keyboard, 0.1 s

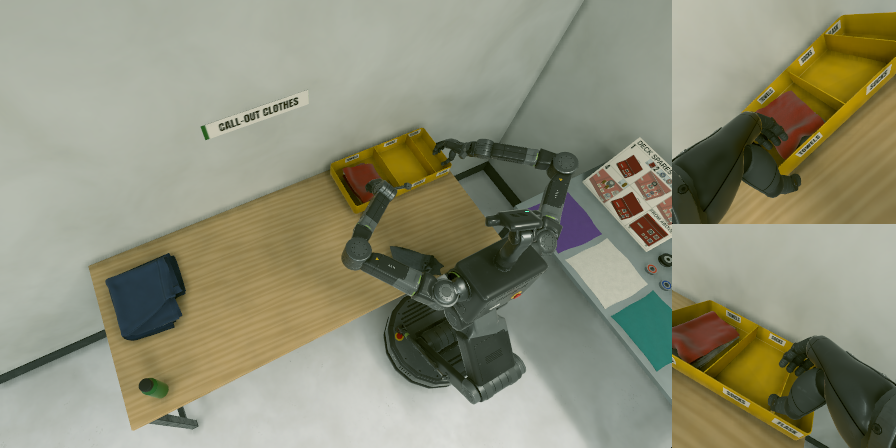R 527 1523 1152, -35 94 -3, -53 -17 83, 44, tips 15 17 124, 21 76 125, 4 76 126, -13 76 121, -27 78 109. L 252 1583 979, 8 100 -2, 24 -3 -97, 54, tips 15 -12 124, 21 -81 125, 4 -82 126, -13 -82 122, -28 -84 109. Base. Camera 1736, 3 88 47, 100 -4 0

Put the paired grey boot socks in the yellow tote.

L> a1 r1 s9 e3
